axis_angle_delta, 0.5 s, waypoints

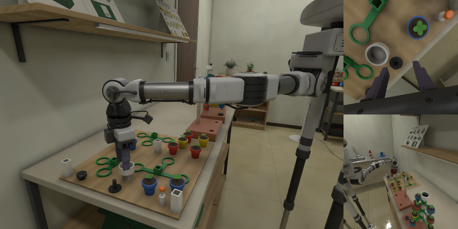R 844 340 113, 0 1 -100, -70 72 1, 48. Base. Camera 588 824 434, 20 -93 -30, -98 -21 1

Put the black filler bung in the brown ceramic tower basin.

position: 0.0 0.1 -0.1; rotation: -0.85 0.49 0.17 0.1
base: 6.8 8.3 -6.2
